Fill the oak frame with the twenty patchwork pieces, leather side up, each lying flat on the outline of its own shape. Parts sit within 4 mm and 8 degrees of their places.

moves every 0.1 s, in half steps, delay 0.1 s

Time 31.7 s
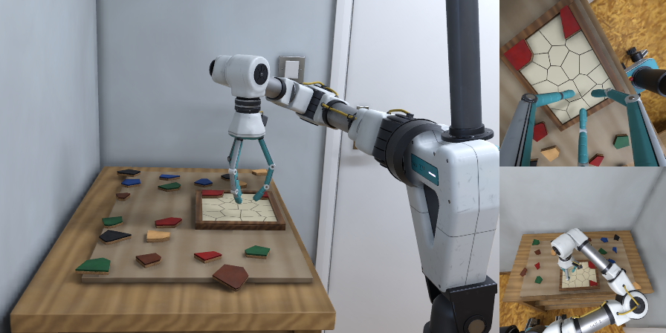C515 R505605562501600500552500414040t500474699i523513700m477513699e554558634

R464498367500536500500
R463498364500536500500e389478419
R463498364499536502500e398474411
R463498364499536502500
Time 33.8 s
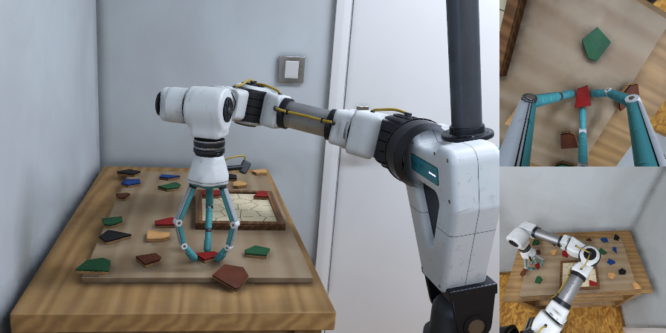C515 R488618506500600500501500400040t500474699i523513700m477513699e508554592

R503498497t500502500i498498500m502498500
Rt500505500i496497500m504497500
Ri496497500m504498500
Rt500505500i495498500m504498500
R503498499t500505500i495498500m504498500
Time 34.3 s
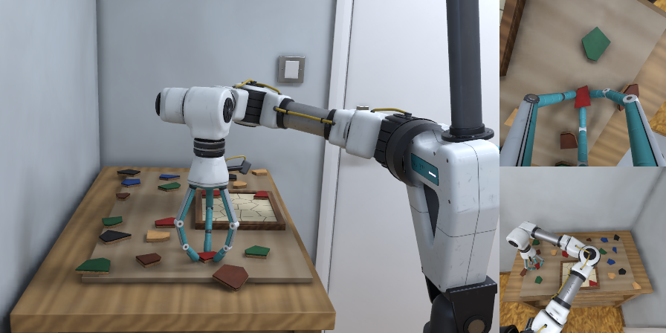C515 R488618506500600500501500400032t500478699i519511700m481511700e508554592

Rt500501499i498499499m502499499
Rt500503499i494496498m506497498
hold
R503496499t500504499i495496498
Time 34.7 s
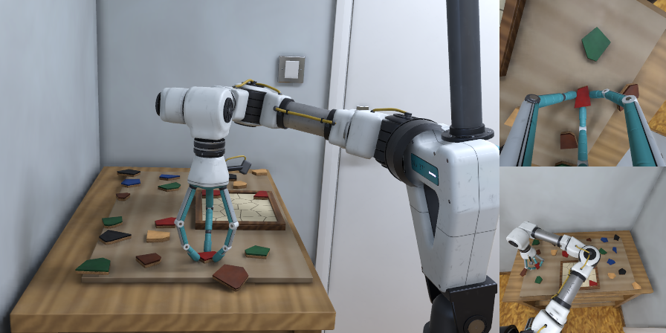C515 R488618506500600500501500400029t500479699i518511700m482511699e508554592

R503476499
R504456501500498500500
R515440518500488500500e516472520
R530440540500478500500
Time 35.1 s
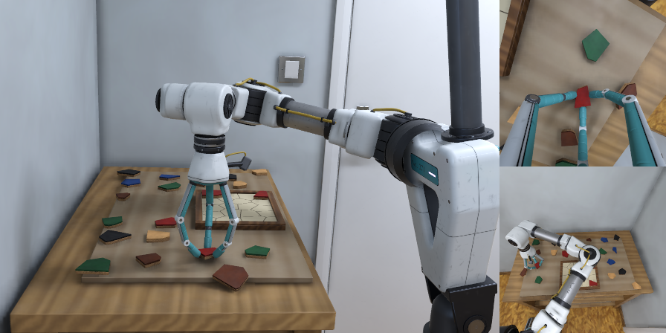C515 R488614506500600500502500400029t500479699i518510699m482510699e508553592

R549452572500462500500
R564470596500450500500
R574486611500442500500
R577494614500440500500
